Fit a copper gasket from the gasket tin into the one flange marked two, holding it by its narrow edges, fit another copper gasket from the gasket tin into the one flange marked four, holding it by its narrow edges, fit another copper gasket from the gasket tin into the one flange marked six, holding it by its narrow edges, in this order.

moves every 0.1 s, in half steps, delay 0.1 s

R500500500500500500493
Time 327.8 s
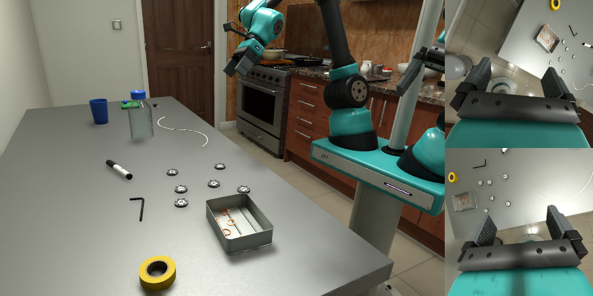C523 R508536491442574465466517593094 L582528362446581477431474567094

R500502493
R499506483503500499490
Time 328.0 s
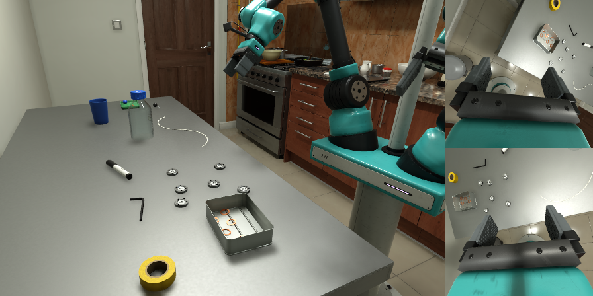C523 R508536491442574465466517593087 L582528362446581477431474567094

R498512464505500496500
R499520443507500492492
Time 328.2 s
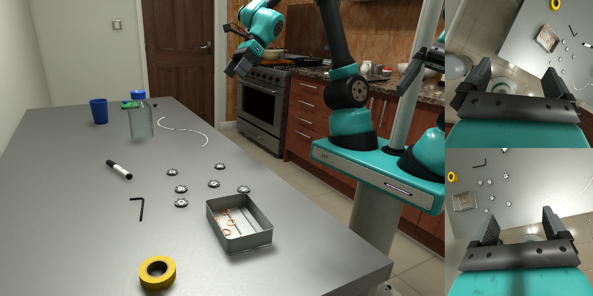C523 R507537489443575466466516593080 L582528362446581477431474567094

R498526426510500492500
R496530414509500493493
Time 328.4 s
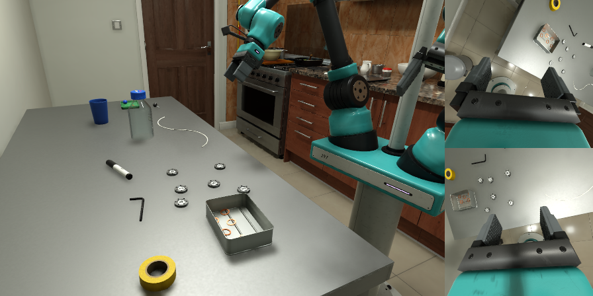C523 R507539484445577468467515593072 L582528362446581477431474567094

R496532406509500493500
R497532405508500491493
